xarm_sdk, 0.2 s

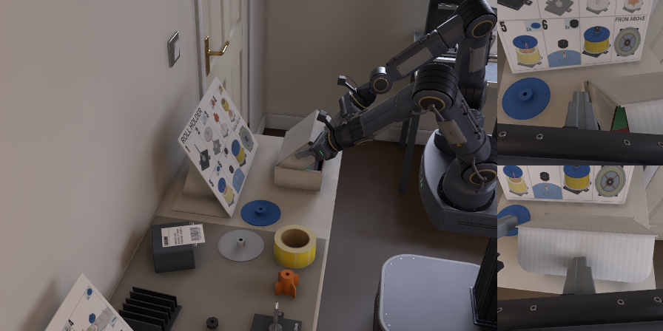R 488 5 174, 63 12 -77, 18 -98 0, 0. L 560 146 151, 78 -16 -61, -22 -98 -1, 0. Base. Camera 385 1613 1141, 18 -80 -57, -98 -22 0
right.set_servo_cartesian([488.3, 4.9, 174.4, -179.8, -40.1, 10.3])
right.set_gripper_position(0)
left.set_servo_cartesian([560.2, 145.9, 150.9, -178.6, -52.7, -13.6])
left.set_gripper_position(0)
base.move(0.0, 0.0, 0.0)

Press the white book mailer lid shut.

right.set_servo_cartesian([489.4, 4.7, 173.8, -179.7, -40.1, 10.1])
left.set_servo_cartesian([572.2, 143.2, 154.2, -180.7, -49.2, -15.3])
left.set_gripper_position(1)
base.move(0.1, 0.0, 0.0)
